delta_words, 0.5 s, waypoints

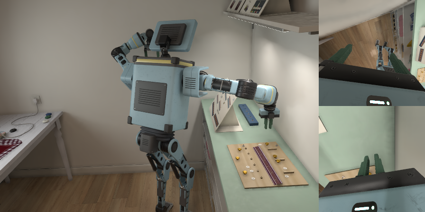R 618 795 1446, -1 100 0, 100 1 -5, 16. L -101 424 2124, 0 100 0, 83 0 -56, 110. Base. Camera 1670, -4 37 93, 100 10 0

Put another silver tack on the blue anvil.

R right 6 down 16 near 120 tipaway 0 L up 2 tipaway 0 B500500500
